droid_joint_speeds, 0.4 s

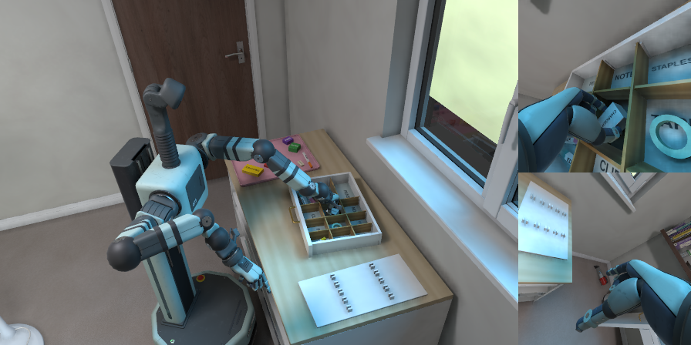R joints 160 64 38 129 72 7 -20, 441 -332 992, 1 0 -100, 97 -25 1, 61, tips 13 -11 103, 12 90 104, 5 37 62, -8 34 55. L joints 106 -13 -4 65 34 -31 62, 614 259 785, -1 -1 -100, -32 -95 2, 20, tips 13 -17 104, 13 -61 105, 6 -38 52, -8 -36 47. Torso joints 670. Base. Camera 742 -1071 2025, -25 76 -60, 96 25 -9

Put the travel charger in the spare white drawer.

[0.00, 0.00, 0.00, 0.00, 0.00, 0.00, 0.00, 0.24, 0.000, 0.000, 0.000, 0.000, 0.000, 0.000, 0.000, 0.000, 0.000, 0.000, 0.000, 0.000, -0.07, 0.00, -0.01, -0.05, 0.00, 0.01, 0.01, 0.75, -0.001, 0.030, 0.005, -0.002, -0.029, 0.007, 0.000, 0.000, 0.000, 0.000, 0.000, 0.000, 0.000, 0.000, 0.000, 0.000]
